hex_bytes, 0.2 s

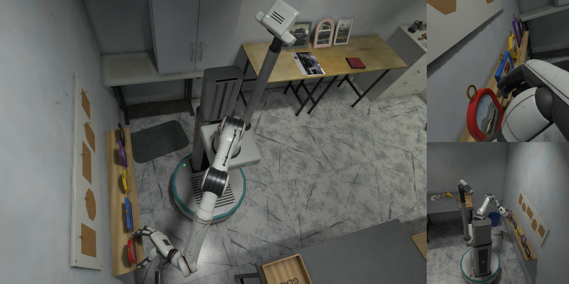R -215 1312 138, -77 60 -20, -25 1 97, 128, tips 21 -8 177, 30 141 178, 6 141 178, -18 141 173, -40 141 149. Base. Camera 1419, 11 85 51, 99 -12 0

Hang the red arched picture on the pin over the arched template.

8058028DE800800800108800800800800800800800800800800800800800800800800800800
